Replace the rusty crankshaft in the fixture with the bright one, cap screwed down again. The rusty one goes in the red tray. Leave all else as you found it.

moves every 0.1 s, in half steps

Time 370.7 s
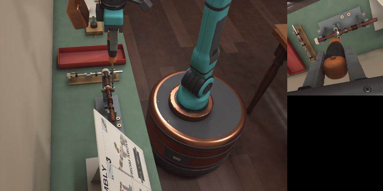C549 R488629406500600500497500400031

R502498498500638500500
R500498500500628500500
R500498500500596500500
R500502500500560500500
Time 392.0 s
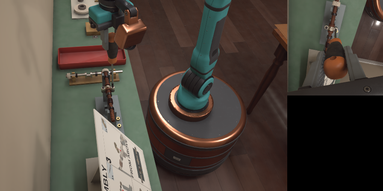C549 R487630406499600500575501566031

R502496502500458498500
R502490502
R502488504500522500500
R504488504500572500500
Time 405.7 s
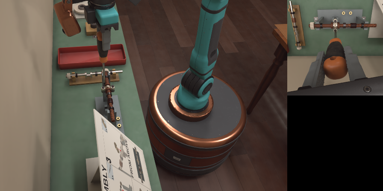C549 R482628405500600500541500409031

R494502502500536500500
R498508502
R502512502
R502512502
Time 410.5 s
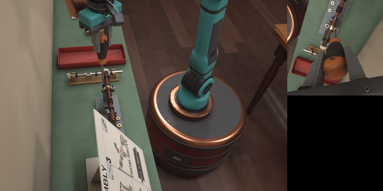C549 R480631404500600500441500419031

R500500504500364500500
R500500504498362500500
R500500506498360500500
R500500506498360500500
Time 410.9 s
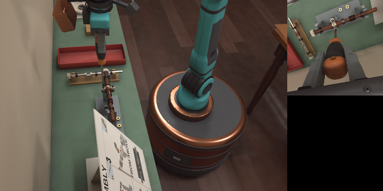C549 R480631405500600501517501401031

R500500504498360500500
R498500504498360500500
R498500502498360498500
R498500502498360498500
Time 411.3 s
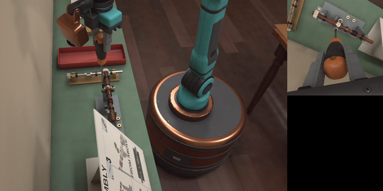C549 R480631405499600501584501445031

R498500502500360498500
R500500500500360498500
R500500500500360498500
R500500500500362498500
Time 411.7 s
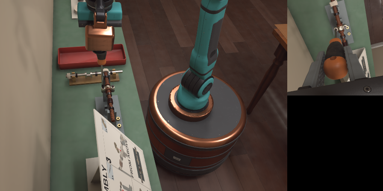C549 R479631405499600500599501513031

R500500500500384498500
R500498502500420496500
R500496502500456498500
R500490502
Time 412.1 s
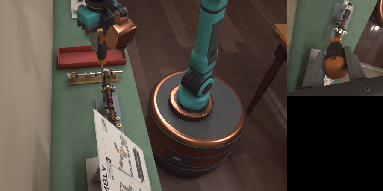C549 R479631405499600500571501571031

R502488504500522498500
R504488504500570498500
R504494506500612500500
R504496504500632500500
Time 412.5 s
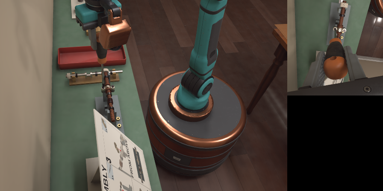C549 R479629405500600500588500547031

R504496504500636502500
R504496504498638502500
R504498504500638502500
R506498502500638500500
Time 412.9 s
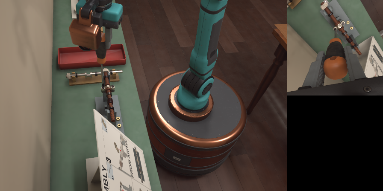C549 R480629405500600500595500468031

R506498502500638500500
R504496500500638500500
R504496502500638502500
R504496500500636502500
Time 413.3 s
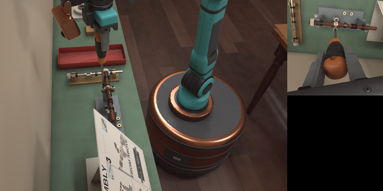C549 R480629405500600500541500409031

R504498500500636502500
R502496500500636500500
R502496500500638500500
R500498500500628500500
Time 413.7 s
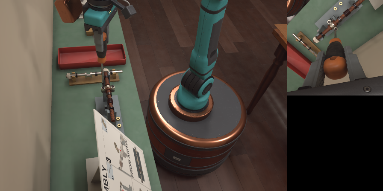C549 R480629404500600500463500407031

R502500500500594500500
R502502500500556500500
R502504502500524500500
R500506502
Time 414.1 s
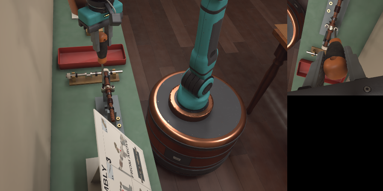C549 R480630404500600500427500432031

hold
R500500502500502500500
hold
R502500502
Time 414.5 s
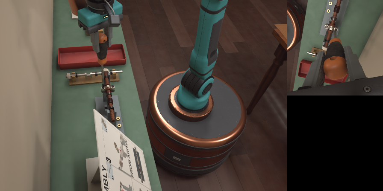C549 R480631404500600500426500433031

hold
R502500504498486500500
R500500504500444500500
R500500504500402500500
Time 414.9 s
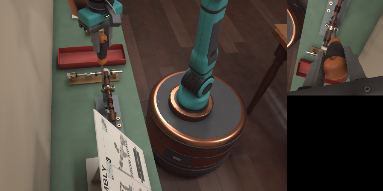C549 R480631404500600500432500427031

R500500504500372500500
R502500506498364500500
R502500506498362500500
R500500506498362500500
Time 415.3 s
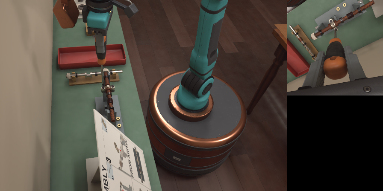C549 R480630405500600500501500400031

R500500504500360500500
R498500504500360498500
R498500504500360498500
R498500504498360498500
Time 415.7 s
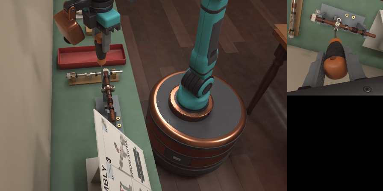C549 R480630405499600501574501432031

R500500502498360498500
R500500502500360498500
R500500500500362498500
R498500500500362498500
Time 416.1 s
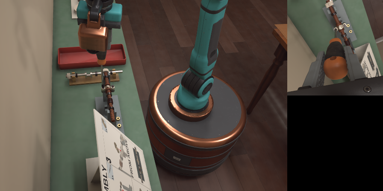C549 R479630405499600500600501508031

R500500500500364498500
R500500502500390498500
R500498502500426498500
R500494502500464498500
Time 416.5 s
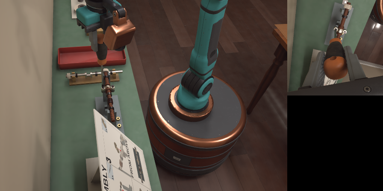C549 R479630405499600500573501568031

R502490502500488498500
R504488502500532500500
R504490504500580500500
R504494506500618500500
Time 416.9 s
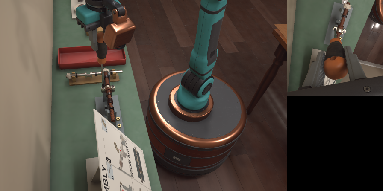C549 R479629405500600500581500559031

R502496506500634500500
R504496504498636500500
R504496504498636502500
R504496502498636502500
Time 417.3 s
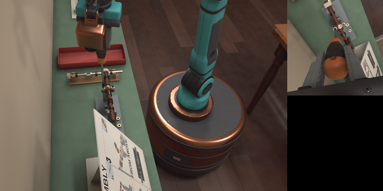C549 R480629405500600500599500484031

R504498502500638500500
R504498502500638500500
R504498502500638500500
R504496502500638500500
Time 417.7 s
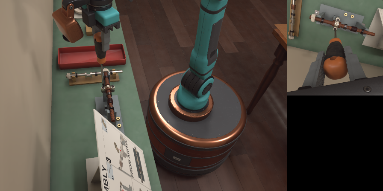C549 R480629405500600500556500417031

R504496500500638500500
R504496500500638500500
R502498498502636500500
R502496500500636500500
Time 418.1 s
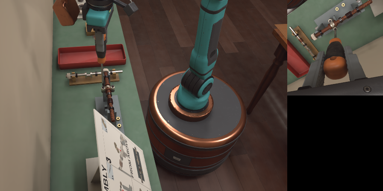C549 R480629404500600500478500402031

R502498500500620500500
R502500502500588500500
R502502502500550500500
R500506502
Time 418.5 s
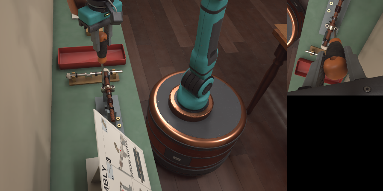C549 R480630404500600500428500431031

R500506502
R502504502500502500500
hold
hold
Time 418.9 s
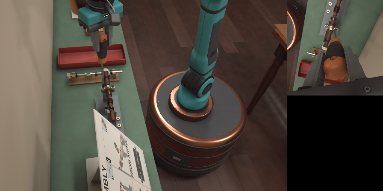C549 R480630404500600500426500433031

R500504502
hold
R500500502
R500494502
R500490502
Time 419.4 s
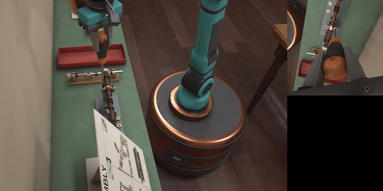C549 R480630404500600500426500433031

hold
R502494504
R502500504
R500502504
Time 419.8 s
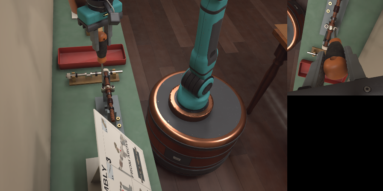C549 R480629404500600500426500433031

R500506504
R500506502
R502504502
hold
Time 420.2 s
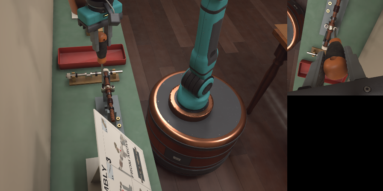C549 R480630404500600500426500433031

hold
R500496502
R502492502
R502490502
hold
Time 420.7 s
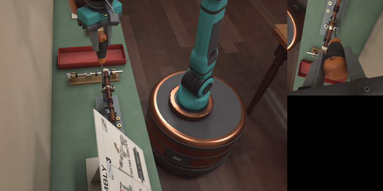C549 R480629404500600500426500433031

R502496502
R502502502
R502506502
R502506504
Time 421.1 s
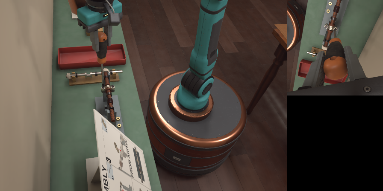C549 R480630404500600500426500433031

R500504504
hold
R500504502
hold
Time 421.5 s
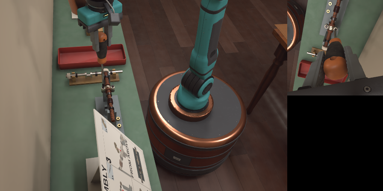C549 R480630404500600500426500433031

hold
R500498502
R500492502
R500490502
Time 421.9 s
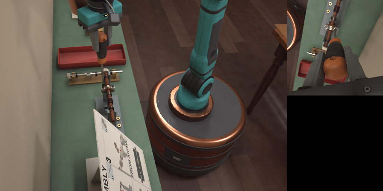C549 R480630404500600500426500433031

hold
R502496504
R502502504
R502506504
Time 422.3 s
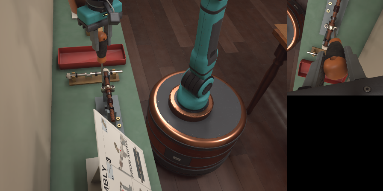C549 R480629404500600500426500433031

R502506502
R502504502
hold
hold
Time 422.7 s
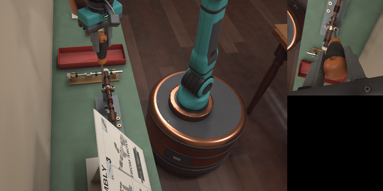C549 R480630404500600500426500433031

R500500502500456500500
R500500504500410500500
R500500504500372500500
R500500504498364500500
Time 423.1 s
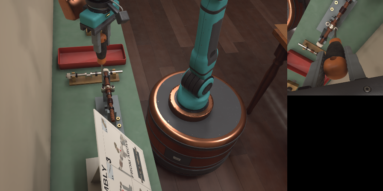C549 R480630404500600500449500414031

R500500504498362500500
R500500504498362500500
R500500504498360500500
R500500504498360500500
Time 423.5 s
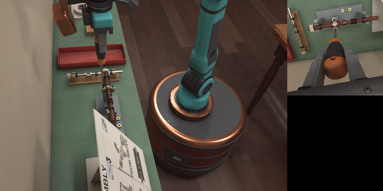C549 R480630405500600501537501407031

R500500502498360500500
R500500502498362500500
R500500502498362500500
R500500502498360498500
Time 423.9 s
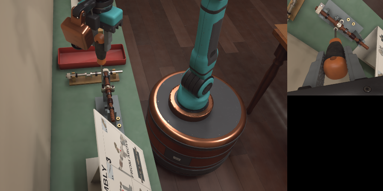C549 R480630405499600501593501463031

R498500500500360498500
R498500500500360498500
R500500500500362498500
R500500502500384498500
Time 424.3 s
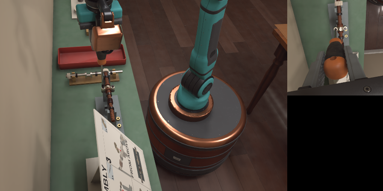C549 R479630405499600500591500543031

R502498502500420498500
R502496502500458498500
R502490502
R502488502500522500500
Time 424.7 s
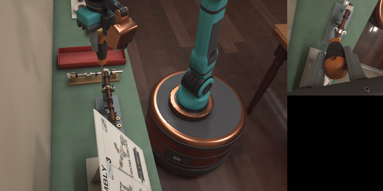C549 R479630404500600500570500572031

R502488504500570500500
R502494504498612500500
R502496504498632500500
R504496504498636500500
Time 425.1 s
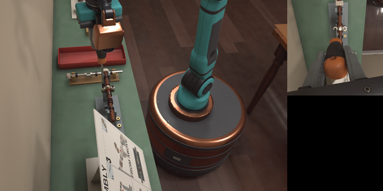C549 R479629405500600500593500537031

R504496504500636500500
R504496504500636500500
R504498504500638500500
R504498502500638502500
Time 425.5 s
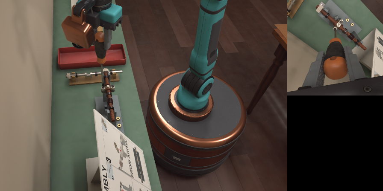C549 R480629405500600500586500450031

R504496502500638502500
R504496502500636502500
R502496502500638500500
R502498500500638500500
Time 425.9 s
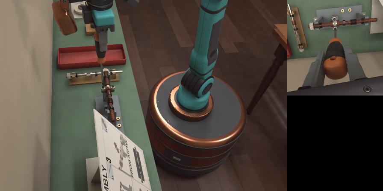C549 R480629405500600500523500403031

R502498500500638500500
R502498500500636500500
R502496500500626500500
R502498502500594500500
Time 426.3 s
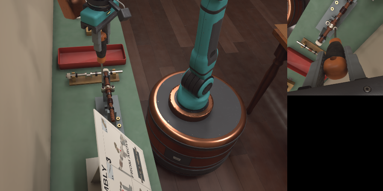C549 R480629404500600500446500416031

R502502502500558500500
R502506502
R502506502
R500504502500502500500
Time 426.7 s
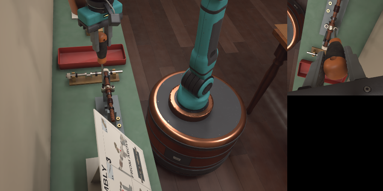C549 R480630404500600500426500432031

hold
hold
hold
R502500504500454500500
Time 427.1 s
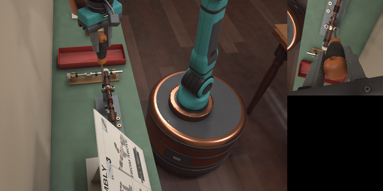C549 R480630404500600500426500433031

R502500504500410500500
R502500504500372500500
R500500504500364500500
R500500504500360500500
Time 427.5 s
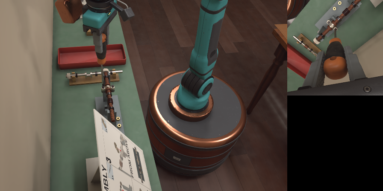C549 R480630404500600500477500403031

R500500504500360500500
R500500504498360500500
R500500504498360500500
R498500504498360500500
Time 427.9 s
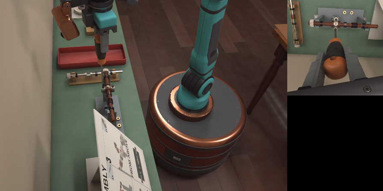C549 R480630405500600500555501416031

R498500502500360500500
R498500502500360500500
R500500502500362500500
R500500502498362498500
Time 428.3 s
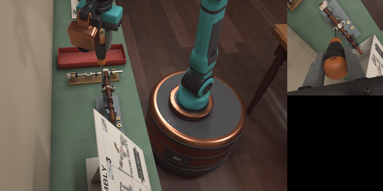C549 R480630405500600501596501473031

R500500502498360498500
R498500500500360498500
R500500500500382498500
R500498500500420498500
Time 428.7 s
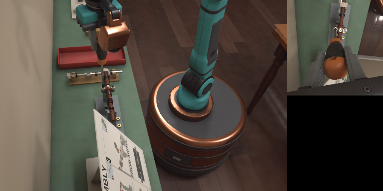C549 R479630405500600500581500558031

R502496502500458500500
R502490502500482500500
R502488502498522500500
R502488504498570500500
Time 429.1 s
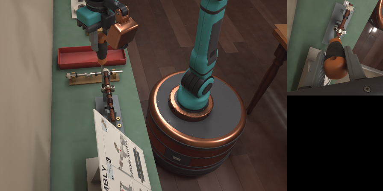C549 R479629404499600500571500571031

R502494504498612500500
R502496506500632500500
R504496504500636500500
R504496504500638500500
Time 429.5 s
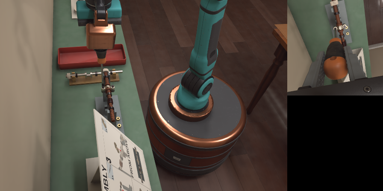C549 R479629405500600500598500518031

R504496504500638500500
R504496504500638502500
R504496502500636502500
R504498502500636502500
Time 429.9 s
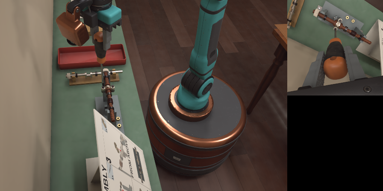C549 R480629405500600500574500433031

R504498502498638500500
R502498502498638500500
R502496500500638500500
R502496500500638500500
